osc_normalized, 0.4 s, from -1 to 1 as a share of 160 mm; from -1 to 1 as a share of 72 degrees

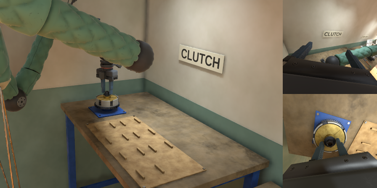R 738 266 934, 0 -1 -100, 33 -94 1, 39. L 720 351 1298, 74 -65 -18, -66 -75 2, 110. Camera -54 -1024 1416, 59 74 -31, 79 -61 4

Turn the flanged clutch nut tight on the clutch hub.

[0.002, -0.002, 0.001, -0.001, 0.000, 0.002, 0.99, 0.000, 0.000, 0.000, 0.000, 0.000, 0.000, -1.00]
